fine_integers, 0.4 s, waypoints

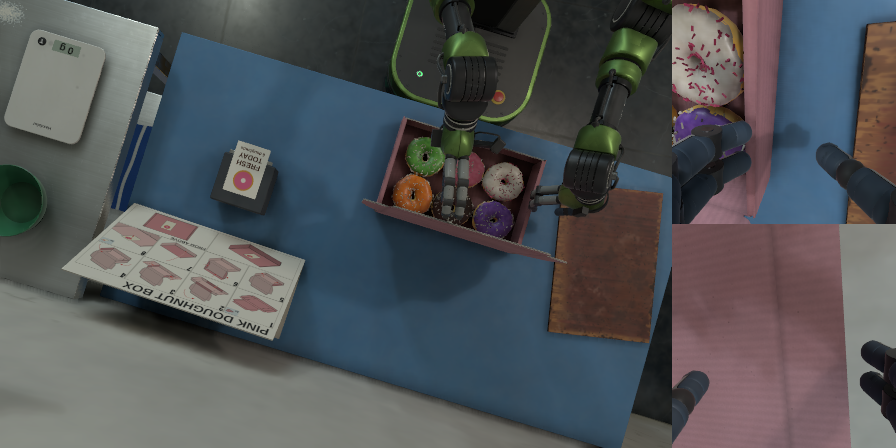R 634 -59 286, 94 20 -27, 27 0 96, 105, tips 0 -61 145, 12 60 147, -12 60 147. L 554 187 81, 20 -21 -96, 1 98 -21, 44, tips 0 31 146, 12 -30 146, -12 -30 147. Base. Camera 768 -239 1377, -3 -1 -100, -29 96 0
63383,-5870,28628,13289,15553,12370,10466,0,-6134,14537,1151,6044,14706,-1152,6042,14679,55445,18740,8115,-167,29213,-3086,4389,0,3093,14570,1151,-3026,14650,-1152,-2984,14670,0,0,0

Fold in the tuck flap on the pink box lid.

67063,-6012,27238,13467,15675,12307,9251,0,-5133,14620,1151,5422,14753,-1151,5358,14726,55414,18724,6297,-168,29220,-3092,4350,0,3065,14566,1151,-2997,14647,-1151,-3027,14666,-3,5,2
